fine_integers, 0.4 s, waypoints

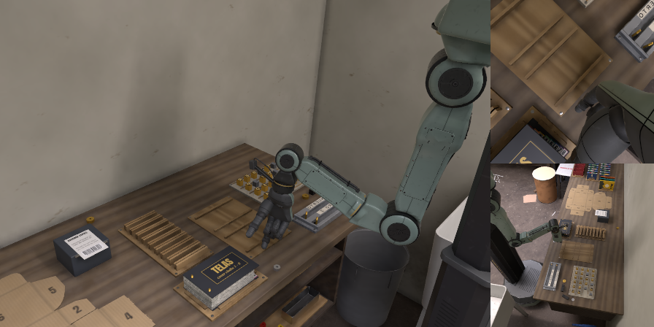R 382 285 84, -21 72 -66, 24 -62 -75, 82, tips 19 -13 147, 20 124 148, 8 52 93, -13 48 80. Base. Camera -426 928 899, 71 -51 -48, -57 -82 3
38211,28520,8444,-22679,-3840,1171,8177,1900,-1292,14746,2001,12434,14839,783,5157,9278,-1345,4813,7974,0,0,0

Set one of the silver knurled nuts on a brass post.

38157,28476,8440,-22598,-4148,1273,7257,1997,-520,14837,1987,11460,15002,747,5235,8959,-1344,4813,7986,-1,0,1
